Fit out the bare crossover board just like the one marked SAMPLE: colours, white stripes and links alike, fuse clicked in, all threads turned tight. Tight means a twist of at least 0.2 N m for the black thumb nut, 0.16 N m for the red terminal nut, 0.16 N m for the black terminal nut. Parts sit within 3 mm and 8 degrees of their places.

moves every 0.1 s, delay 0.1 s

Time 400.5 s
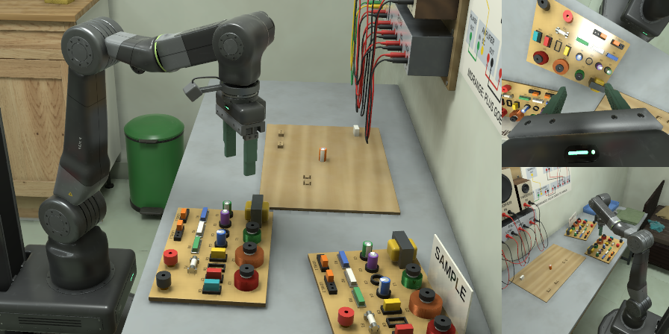C527 R494641526500600500456500590101e421601579

hold
hold
hold
hold
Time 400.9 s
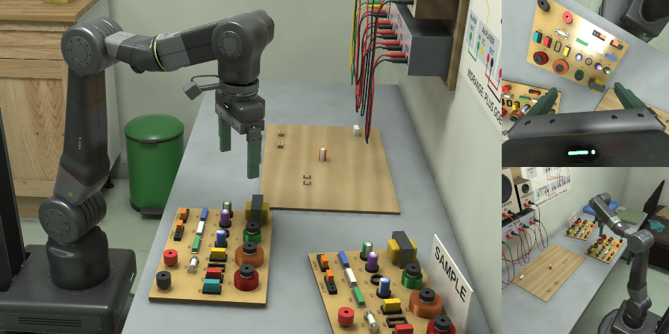C527 R494641526500600500456500590110e421601579

hold
hold
hold
hold
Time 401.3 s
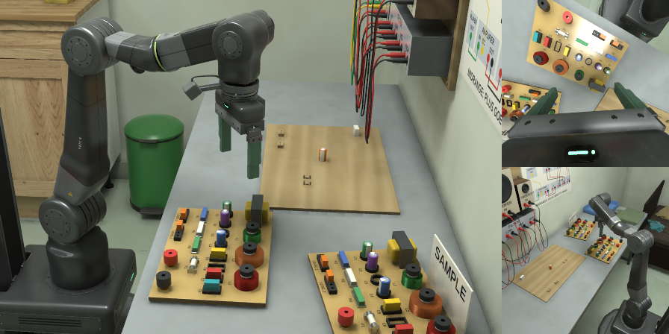C527 R494641526500600500456500590110e421601579

hold
hold
hold
hold
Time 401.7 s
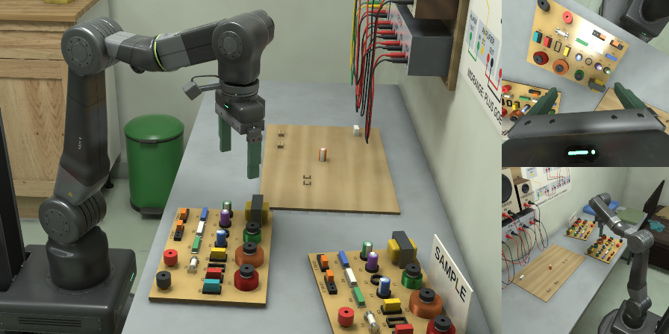C527 R494641526500600500456500590110e421601579

done
